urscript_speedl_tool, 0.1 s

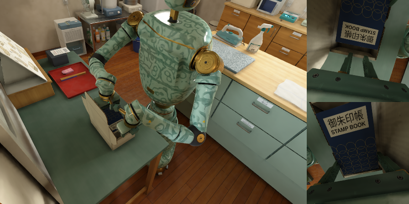R -153 692 573, -4 100 -2, -75 -4 -66, 99. L -45 698 468, -17 97 17, 75 1 66, 29. Base. Camera 785, 9 71 70, 99 -12 0

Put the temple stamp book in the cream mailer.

speedl(in_tool([-0.008, 0.005, 0.090, 0.00, 0.00, 0.00]), a=5) # right
rq_move(48) # right
speedl(in_tool([0.008, 0.001, 0.010, 0.00, 0.00, 0.00]), a=5) # left
rq_move(187) # left
set_base([0.000, 0.000, 0.00])
